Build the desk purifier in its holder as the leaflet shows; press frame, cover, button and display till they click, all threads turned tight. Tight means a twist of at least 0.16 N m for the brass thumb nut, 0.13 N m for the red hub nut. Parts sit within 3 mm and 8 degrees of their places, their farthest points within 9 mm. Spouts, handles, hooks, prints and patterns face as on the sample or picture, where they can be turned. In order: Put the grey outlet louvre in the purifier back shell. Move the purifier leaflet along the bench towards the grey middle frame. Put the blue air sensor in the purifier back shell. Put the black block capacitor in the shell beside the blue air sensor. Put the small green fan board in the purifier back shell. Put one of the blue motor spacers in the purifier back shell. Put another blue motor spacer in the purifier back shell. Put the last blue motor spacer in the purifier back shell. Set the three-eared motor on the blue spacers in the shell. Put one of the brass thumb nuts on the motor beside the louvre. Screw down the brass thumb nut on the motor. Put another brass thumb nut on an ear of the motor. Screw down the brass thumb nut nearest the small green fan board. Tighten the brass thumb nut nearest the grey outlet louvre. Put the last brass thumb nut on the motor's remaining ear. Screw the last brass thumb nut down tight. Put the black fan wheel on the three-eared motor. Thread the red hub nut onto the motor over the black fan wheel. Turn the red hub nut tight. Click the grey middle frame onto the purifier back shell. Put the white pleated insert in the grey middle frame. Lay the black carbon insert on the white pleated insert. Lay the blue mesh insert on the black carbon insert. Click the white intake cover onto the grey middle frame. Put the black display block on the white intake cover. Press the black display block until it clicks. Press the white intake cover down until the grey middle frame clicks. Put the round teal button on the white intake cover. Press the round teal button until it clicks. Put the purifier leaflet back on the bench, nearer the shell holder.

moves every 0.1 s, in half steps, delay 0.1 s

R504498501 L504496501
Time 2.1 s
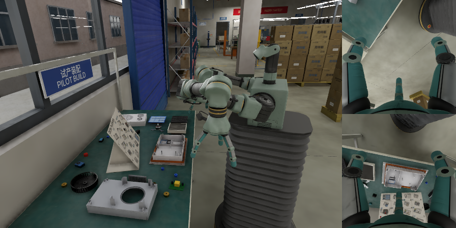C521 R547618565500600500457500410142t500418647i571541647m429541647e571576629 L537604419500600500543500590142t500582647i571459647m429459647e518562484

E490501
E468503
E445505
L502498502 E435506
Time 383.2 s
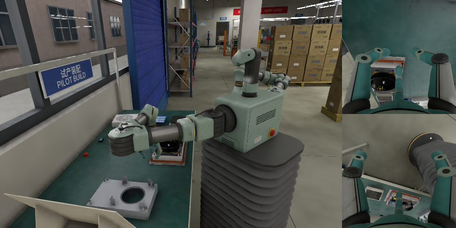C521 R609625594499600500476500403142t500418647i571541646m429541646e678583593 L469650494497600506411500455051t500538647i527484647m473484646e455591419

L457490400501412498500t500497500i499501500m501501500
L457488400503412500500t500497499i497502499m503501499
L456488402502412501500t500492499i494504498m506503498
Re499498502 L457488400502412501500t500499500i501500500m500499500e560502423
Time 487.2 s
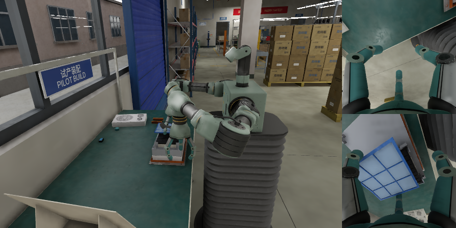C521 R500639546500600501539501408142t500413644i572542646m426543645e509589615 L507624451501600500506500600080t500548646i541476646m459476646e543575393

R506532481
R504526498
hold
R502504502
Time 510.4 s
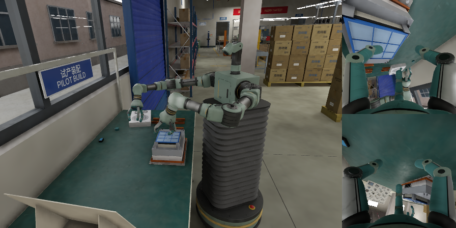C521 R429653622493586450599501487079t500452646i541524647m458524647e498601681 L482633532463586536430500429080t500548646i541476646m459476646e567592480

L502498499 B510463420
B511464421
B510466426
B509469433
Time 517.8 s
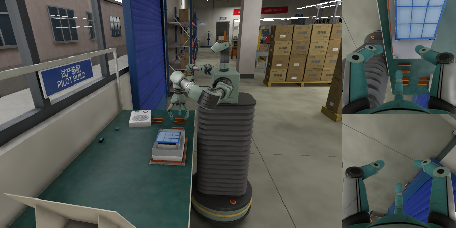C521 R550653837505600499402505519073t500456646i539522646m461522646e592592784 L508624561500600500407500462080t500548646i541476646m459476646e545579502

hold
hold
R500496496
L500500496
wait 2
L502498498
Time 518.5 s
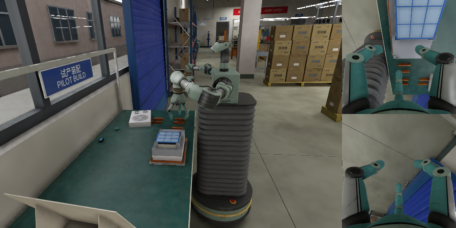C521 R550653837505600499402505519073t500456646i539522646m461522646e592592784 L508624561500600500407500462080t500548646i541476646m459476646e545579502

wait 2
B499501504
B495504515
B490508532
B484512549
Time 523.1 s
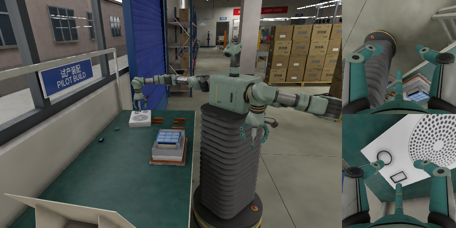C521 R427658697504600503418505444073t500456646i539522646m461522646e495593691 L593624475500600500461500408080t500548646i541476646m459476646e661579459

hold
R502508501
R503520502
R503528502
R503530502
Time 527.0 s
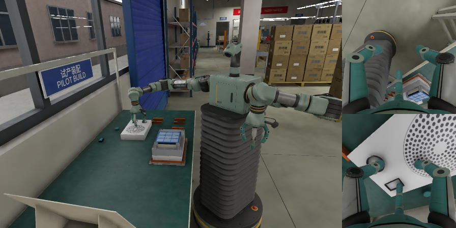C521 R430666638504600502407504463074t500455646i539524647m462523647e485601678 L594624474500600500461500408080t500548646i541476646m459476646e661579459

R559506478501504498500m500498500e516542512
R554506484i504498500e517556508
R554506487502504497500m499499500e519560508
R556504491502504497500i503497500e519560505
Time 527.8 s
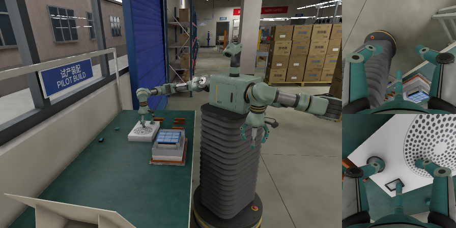C521 R446666632504600502406504467074t500455646i541524646m462522646e491612683 L594624474500600500461500408080t500548646i541476646m459476646e661579459

R506504502501500498500
Rm499501500
Ri500496500m500501500
hold
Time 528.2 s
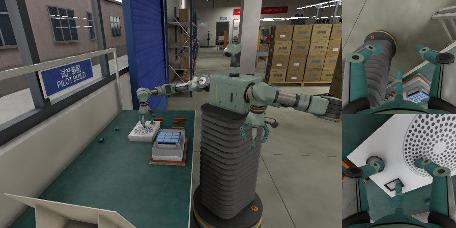C521 R446666632504600501406504467074t500455646i541523647m461521646e491612683 L594624474500600500461500408080t500548646i541476646m459476646e661579459

hold
Rt500501500i499497500
R504502501t500497500i501499500m497503500 L499498502
R504486495501498498500i501500500m496504500 L482500504503500502500
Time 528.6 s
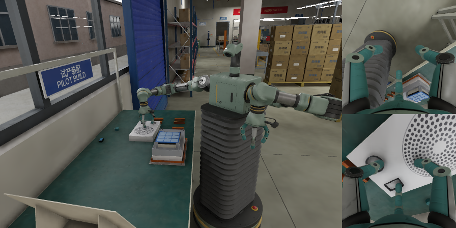C521 R447666632504600501406505467074t500455646i541521647m461521646e491612683 L594624474500600500461500408080t500548646i541476646m459476646e661579459

R503472490503494500500i501501501 L458502505506500505500
R503464474503474502500 L423508508513500510500
R501468460505454507500i500502500m500500501 L391512508517500514500
R503480444505436509500m501499500 L369516511520500516500
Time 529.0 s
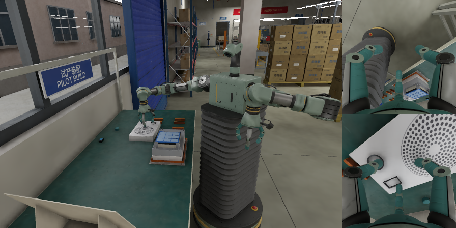C521 R447662629504600503408505461080t500452646i542522647m458525646e490611682 L586625475497600504461502408080t500548646i541476646m459476646e657579458

R504488434504428511500m501499500 L356518511522500517500
R503492428503424512500 L352518513524500519500
R503492428502424514500i500501500 L349518513522500520500
R503492428502424514500 L351516515524500521500
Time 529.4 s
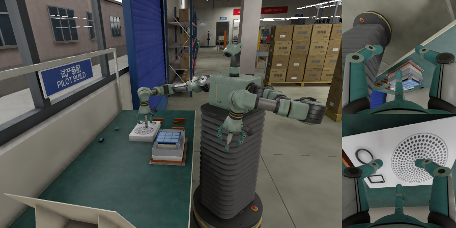C521 R447661619496600505431501428080t500452646i542523647m458524647e486611676 L562628477488598516461511409080t500548646i541476646m459476646e640580454

R504492427499422514500 L351516515522500520500
R504492427497422513500 L354516514524500519500
R504492427496422512500 L360516512522500517500
R503494428494424511500 L384514511519498515500
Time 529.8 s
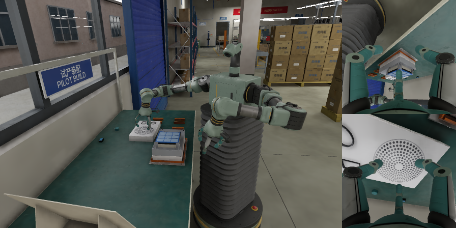C521 R447660607487599501468497405080t500452646i541524647m458524647e483612670 L537631480479593529459519411080t500548646i541476646m459476646e621585453

R503494428493424512500 L415510507513498513500
R503492428491424511500 L451504504
R502490430491424511500 L480500502503500505500
R503492428490424510500
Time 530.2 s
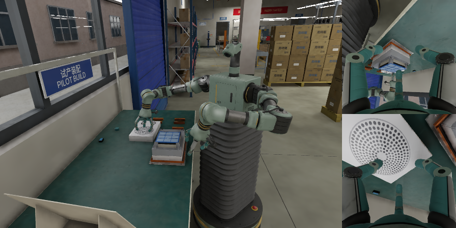C521 R446659595482598491511493401080t500452646i541524647m458524647e481613666 L523633481473589536458523412080t500548646i541476646m459476646e609590455

R502494430489424507500
R500494429488422506500
R500492429488422506500
R499492428486422504500 L502498501
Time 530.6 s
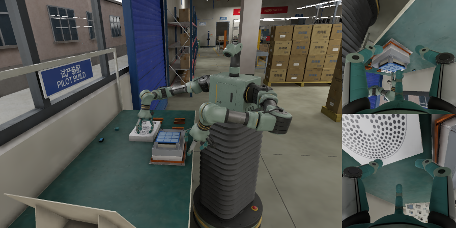C521 R446658583486596478552488416080t500452646i541524647m458524647e480615661 L522633481472589536458523412080t500548646i541476646m459476646e609590455

R500492429485424503500
R499492428486424502500
R499494428486424502500
R499494428486422499500
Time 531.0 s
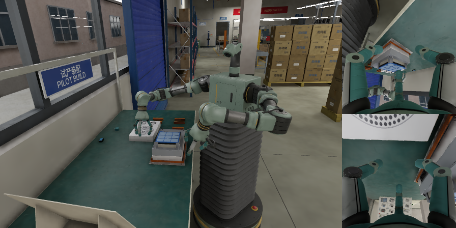C521 R446658572495594467580484442080t500452646i541524647m458524647e478615654 L522633481472589536458523412080t500548646i541476646m459476646e609590455

R499492428487422497500
R499492428488424496500
R499492430488426496500
R499494440488436496500
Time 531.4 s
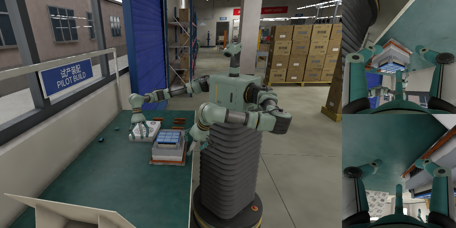C521 R446657560512592462596480483080t500452646i541524647m458524647e475614642 L522633481472589536458523412080t500548646i541476646m459476646e609590455

R500494454491450495500
R502494471494468498500
hold
hold
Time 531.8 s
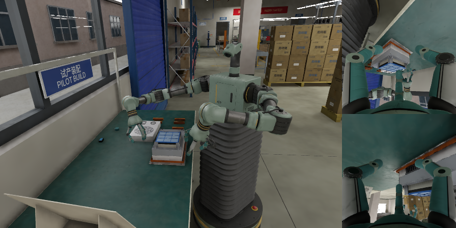C521 R446656551527589464596477516080t500452646i541524647m458524647e473611629 L522633481472589536458523412080t500548646i541476646m459476646e609590455

hold
hold
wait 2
R502498501
R500498503
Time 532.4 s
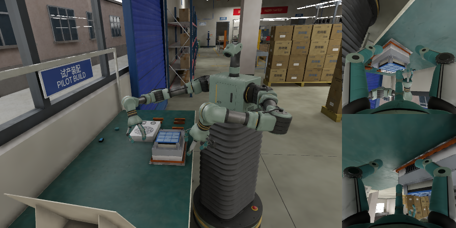C521 R446656550528589464596477517080t500452646i541524647m458524647e473610628 L522633481472589536458523412080t500548646i541476646m459476646e609590455

hold
hold
R503498502
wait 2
B500500499
B498503489
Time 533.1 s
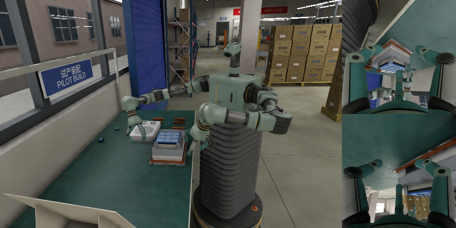C521 R446657551527589464596477517080t500452646i541524647m458524647e473610628 L522633481472589536458523412080t500548646i541476646m459476646e609590455

B496509472
B494515453
L506496502 B493518443
B493518444
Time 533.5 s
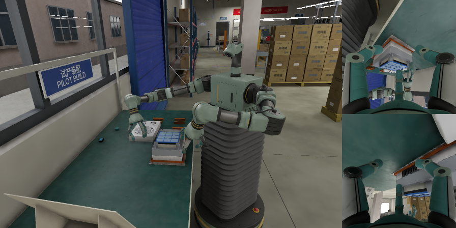C521 R446657563524589461597477508080t500452646i541524647m458524647e478610636 L516633487476589539450523416080t500548646i541476646m459476646e602590453

B494515455
B496509473
B499503487
B503500487
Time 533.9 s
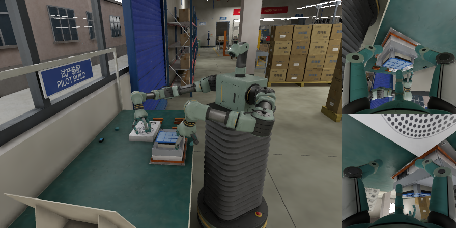C521 R450656577519589459597477497080t500452646i541524647m458524647e491610648 L510633494480589541441523422080t500548646i541476646m459476646e589590452

B507501475
B511503459
B514504446
B516504436
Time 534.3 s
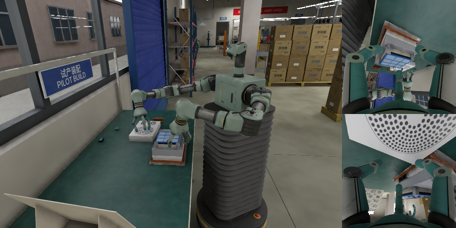C521 R446657590516589457597477489080t500452646i541524647m458524647e493610654 L500633501484589543435523428080t500548646i541476646m459476646e578590452

B518504429
B520505423
B521505420
R502498500 B520504421
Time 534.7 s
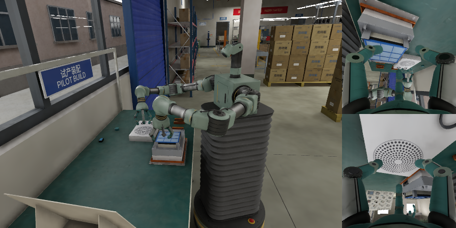C521 R444657618507589455593477470080t500452646i541524647m458524647e502610672 L478633521493589545421523442080t500548646i541476646m459476646e547590456

B519504424
B518504430
B516504438
B513503450
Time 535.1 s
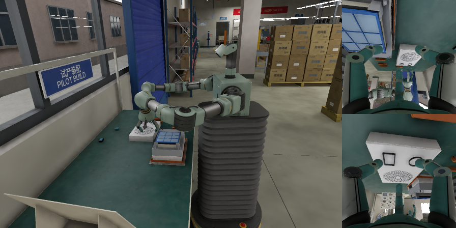C521 R448657648498589454584477451080t500452646i541524647m458524647e517610688 L461633546502589546411523460080t500548646i541476646m459476646e514590468

B509503462
B506502476
hold
hold
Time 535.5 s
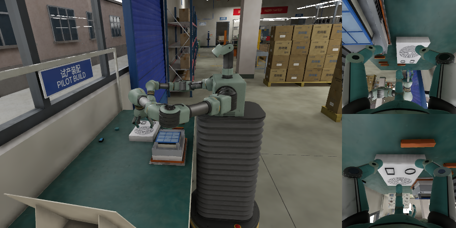C521 R451657661493589455579477443080t500452646i541524647m458524647e526610696 L455633558507589545408523469080t500548646i541476646m459476646e497590478

hold
hold
hold
R501498496 L500500502
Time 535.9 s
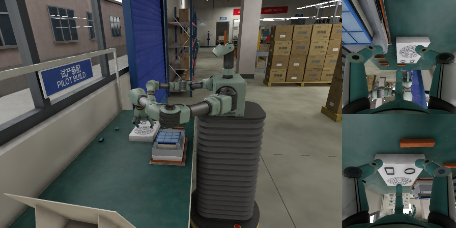C521 R452656661493589455579477443080t500452646i541524647m458524647e526610696 L455633558507589545408523469080t500548646i541476646m459476646e497590478

R500492482 L494510515
R499488464 L484524534
R496494452 L468548565
R496506452 L453568591
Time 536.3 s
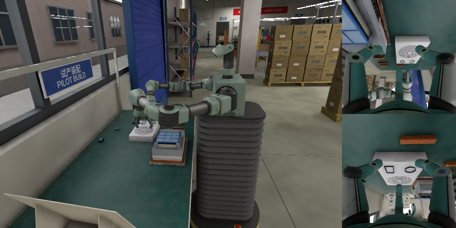C521 R451656658493589455579477443080t500452646i541524647m458524647e525610695 L454635561507589545408523469080t500548646i541476646m459476646e496591480

R498520466 L442582610
R500526484 L440588615
R503520496 L452582595
L467572569
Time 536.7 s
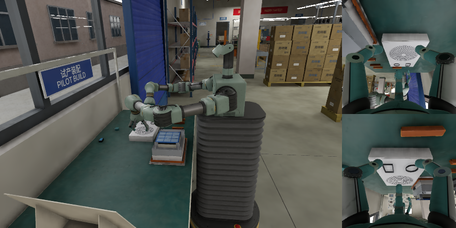C521 R450659653493589455579477443080t500452646i541524647m458524647e524612693 L444649578508589545408523469080t500548646i541476646m459476646e488597497

R504500498 L483558537
L494544515
L500528502
hold
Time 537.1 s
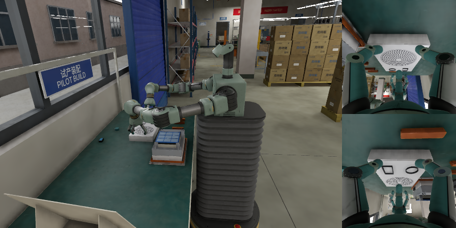C521 R450660653493589455579477443080t500452646i541524647m458524647e524613693 L441659585507589545408523469080t500548646i541476646m459476646e486603508

hold
hold
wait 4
L504496498
R504496498
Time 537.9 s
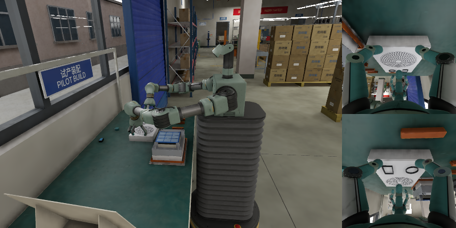C521 R450660653493589455579477443080t500452646i541524647m458524647e524613693 L441660585507589545408523469080t500548646i541476646m459476646e486604508

hold
hold
R502496498 L504498498
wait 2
R503514496 L504516499
R505534493 L504534503
R507552493 L507552505
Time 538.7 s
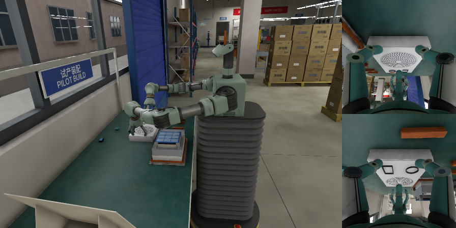C521 R450661652493589455579477443080t500452646i541524647m458524647e524613693 L441661585507589545408523469080t500548646i541476646m459476646e486604507

R505556493 L505556505
R503544490 L505546507
R500530486 L506530511
R499514480 L506512515
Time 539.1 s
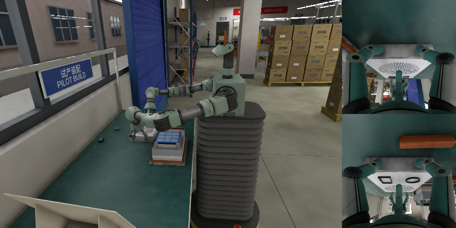C521 R451670651493589455579477443080t500452646i541524647m458524647e525618691 L441670586507589545408523469080t500548646i541476646m459476646e487610509

R499504478 L507504519
R501498476 L505498522
R499496474 L505498522
R498498470t500501500 L507498525t500499500
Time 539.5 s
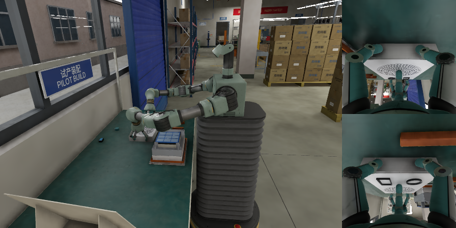C521 R450671649493589455579478443081t500450646i543522647m458524647e524619690 L441671589507589545408523469081t500549646i544477646m459476646e487611511

R498498466i497502500m502499500 L508498529
R500498466t500508500i490499499m508495499 L510498529t500495500i493499500m504502500
Rt500516498i481495497m516491497 Lt500489499i486502499m511506498
Rt500524497i472492495m523487494 Lt500482498i477506497m519511496
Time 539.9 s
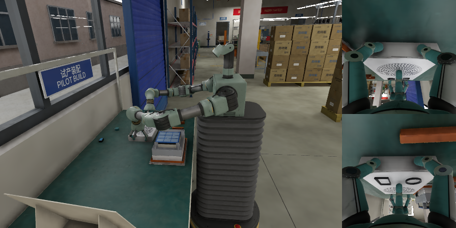C521 R450671648492590457578478441080t500447646i545518646m463522646e523619689 L441671590506590543408522466083t500552646i546481646m460477646e487610513

Rm517490495 Lt500477497i472508495m521512494
Rt500520498i479497497m509495498 Lt500480498i476506497m512507498
R502500469t500516499i484501499m502499501 Lt500484499i481502499m505503500
R502492471t500512500i489504500m496502502 L513492524t500488499i487498499m499499501
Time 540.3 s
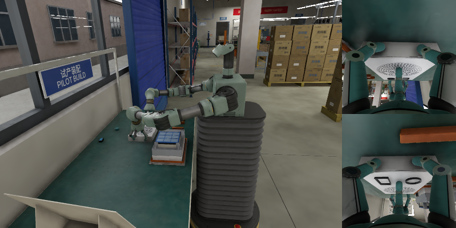C521 R450671648492590457577478440072t500448646i543515646m471517644e523619689 L441671589506590543409522466074t500552646i545484646m469482644e487610513

R503476473t500510500i491505500m494503502 L513476521t500490499i490497500m496498501
R505450473t500509500i493506500m493504502 L515450520t500492500i491496501m494497502
R507416473t500508500i494506500m494503501 L516416518t500493500i493495501m494497502
R509390475496492501500t500507500m495502501 L518388518m495497501
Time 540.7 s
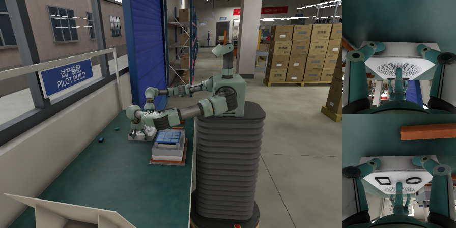C521 R449669648492590457577478440076t500447647i544516646m466520646e523618690 L441669589506590543409522466076t500552646i545483646m467481645e486609512

R509374475496492501500i495507501 L518372518t500494500i494494500
R512368468t500510500i492505500m501499500 L522368513506504499500
R519370459t500513499i487502499m506497499 L527370503t500491500i491496500m502501500
R532392437t500516499i484500499m509495498e483462492 L542390480t500488499i487498499m506503499
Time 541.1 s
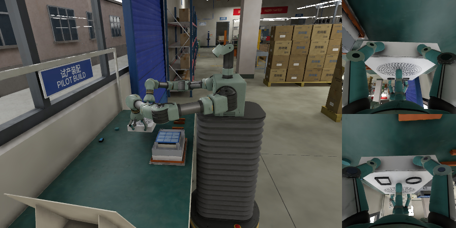C521 R451649648492590458578479441079t500447647i544516646m463521647e522609693 L442649589505590543409522465080t500553646i545483646m462478646e485599510

R551424411t500515499i485501499e489492489 L561422454t500485499i484499499m508505499
R566456389496490501500t500513499i487502499m501499500 L578456429t500486499
R575478375t500511500i490504500m497502501 L586478416506506499500t500488500i487498500m501501500
R578490371t500509500i491505500m495503501 L587488412t500490500i489496500m498499500
